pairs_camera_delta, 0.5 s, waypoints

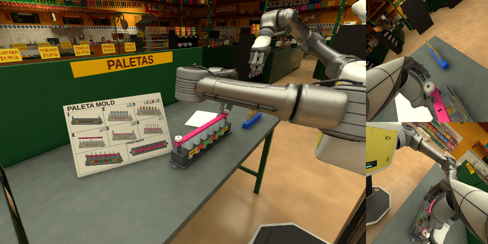R 353 -241 838, 2 90 44, -62 35 -70, 51, tips 13 17 134, 26 84 135, 7 85 135, -11 44 71. L 241 -70 1015, 1 90 44, -66 33 -67, 51, tips 13 -17 134, 26 -84 136, 7 -84 136, -11 -44 70. Base. Camera 1328, -1 -90 -44

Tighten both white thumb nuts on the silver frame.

R: position x=-6 y=+6 z=+9 rotation rx=-0.2 ry=-5.2 rz=-2.5 grip=+1 thumb thumb_x=+0 thumb_y=+0 thumb_z=+0 index index_x=+0 index_y=+0 index_z=+0 middle middle_x=+0 middle_y=+0 middle_z=+0 ring ring_x=+0 ring_y=+0 ring_z=-1 | L: position x=-3 y=-14 z=-11 grip=+1 thumb thumb_x=+0 thumb_y=+0 thumb_z=+0 index index_x=+0 index_y=+0 index_z=+0 middle middle_x=+0 middle_y=+0 middle_z=+0 ring ring_x=+0 ring_y=+0 ring_z=+0 | base forward=+0 left=+0 turn_left=+0.0
